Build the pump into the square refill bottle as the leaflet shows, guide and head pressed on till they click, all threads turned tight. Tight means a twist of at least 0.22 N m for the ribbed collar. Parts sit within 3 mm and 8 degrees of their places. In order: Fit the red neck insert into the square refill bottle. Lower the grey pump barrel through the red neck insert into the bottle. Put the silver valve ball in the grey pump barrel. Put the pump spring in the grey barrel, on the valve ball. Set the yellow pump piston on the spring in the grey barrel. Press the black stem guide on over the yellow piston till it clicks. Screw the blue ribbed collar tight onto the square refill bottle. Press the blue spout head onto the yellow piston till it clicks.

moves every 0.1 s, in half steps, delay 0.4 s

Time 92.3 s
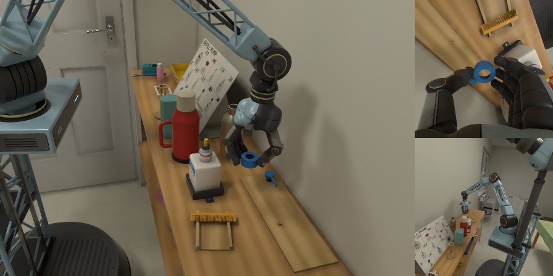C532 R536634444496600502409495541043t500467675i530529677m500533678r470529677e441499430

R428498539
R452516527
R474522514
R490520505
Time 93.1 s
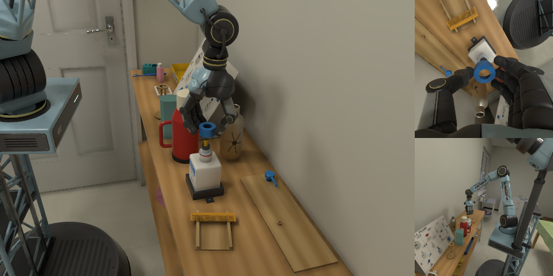C532 R506620460495600502409495541043t500467675i530529677m500533678r470529677e418481442

hold
hold
hold
R500500500
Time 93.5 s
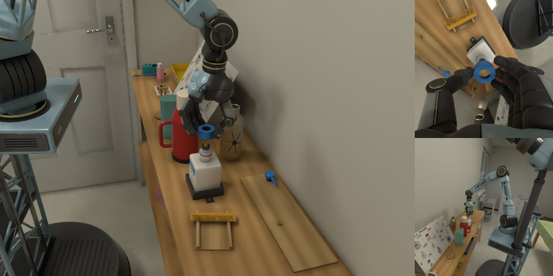C532 R505622461495600503409494541043t500467675i530529677m500533678r470529677e419482442

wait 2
R501516498
R503532497501500503500
R503544497
R503546497
R498538499
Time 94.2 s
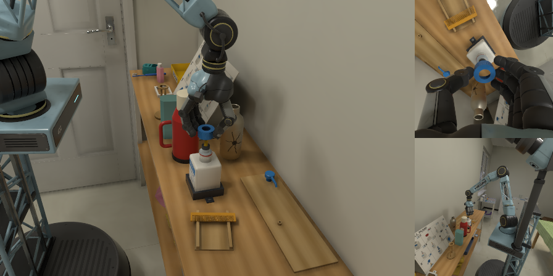C532 R505622460495600503409494540043t500467675i530529677m500533678r470529677e419482442

R498528499
R500514500
hold
hold
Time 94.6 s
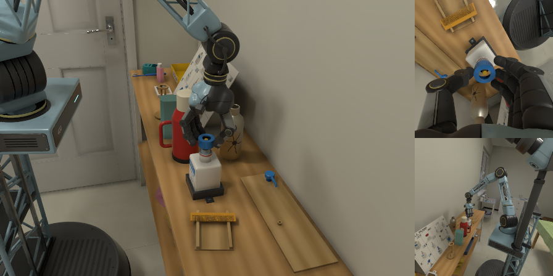C532 R506631460493600503409493540043t500467675i530529677m500533678r470529677e424485439

hold
R500502500t500507499i500498500m500492499r500498500
R500506500t500508499i500497500
R500508500m500491498r500497499
R500508500i500497500m500489498
R500508500t500508498r500497499
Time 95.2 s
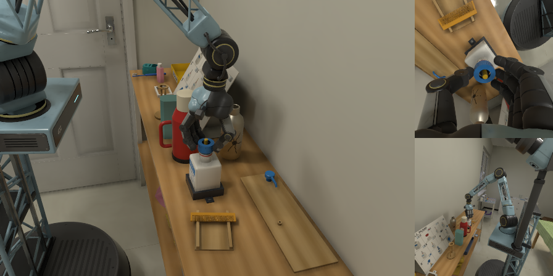C532 R506634460494600503409493540043t500467675i530529677m500533678r470529677e426486438

R500510500r500498500
R500510500m500488497
R501510498
R499508497t500507499m500490498
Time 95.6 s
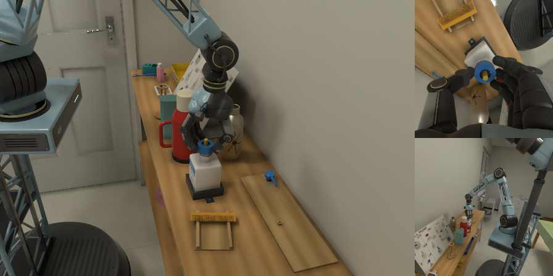C532 R506635460494600503409493540042t500469675i530526677m500534679r470526677e427487438

R498510499t500506499
R499508502i500501500m500491498r500501501
R501506503t500505499
R500504500t500504499m500492498
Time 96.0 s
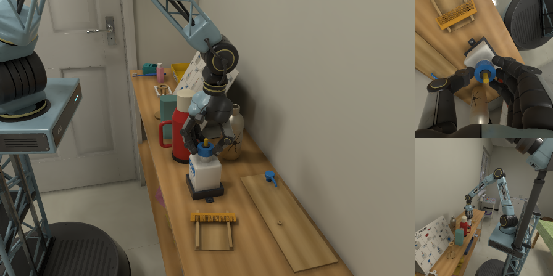C532 R506637460494600503409493540041t500469676i530525677m500533679r470524677e428488437

R500506500t500503499i500501500r500501500
Ri500501500r500501500
hold
R500500500t500506499m500490498r500499500
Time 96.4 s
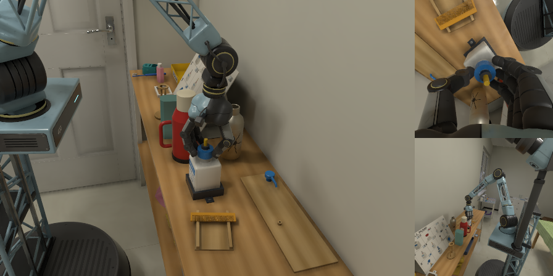C532 R506639460494600503409493540042t500469676i530525677m500534679r470525677e429488437

Ri500499500
hold
hold
hold
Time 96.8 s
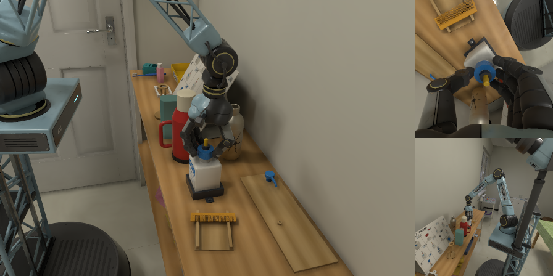C532 R506639460494600503409493540042t500468676i530526677m500533678r470526677e430489437

hold
Rm500491499
Rt500505499m500492499r500501500
Ri500501500
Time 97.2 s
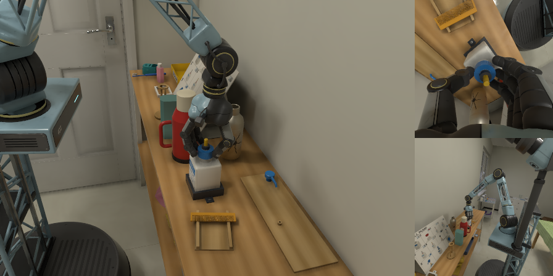C532 R506639460494600503409493540042t500468676i530526677m500533678r470525677e429488437

hold
Rt500504499
Rm500491498
Rt500505499m500490498
